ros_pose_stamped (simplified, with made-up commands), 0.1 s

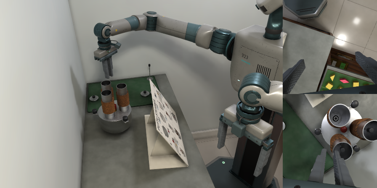R 551 -599 306, 1 0 -100, 95 30 1, 18. L 548 251 398, 0 0 -100, 0 100 0, 128. Base. Camera 1087 549 1050, -44 -69 -58, -82 57 -5
right_pose: {position: {x: 0.5510, y: -0.5989, z: 0.3064}, orientation: {x: 0.590, y: 0.807, z: 0.002, w: 0.002}}
right_gripper: {position: 0.0185}
left_pose: {position: {x: 0.5480, y: 0.2509, z: 0.3982}, orientation: {x: 0.000, y: -1.000, z: 0.000, w: 0.002}}
left_gripper: {position: 0.1280}
base: {forward: 0.0000, left: 0.0000, turn_left: 0.000}

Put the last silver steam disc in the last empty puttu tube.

right_pose: {position: {x: 0.4843, y: -0.6330, z: 0.2938}, orientation: {x: 0.618, y: 0.786, z: 0.002, w: 0.001}}
right_gripper: {position: 0.0305}
left_pose: {position: {x: 0.5470, y: 0.2500, z: 0.3989}, orientation: {x: 0.000, y: -1.000, z: -0.001, w: 0.001}}
base: {forward: 0.0000, left: 0.0000, turn_left: 0.001}
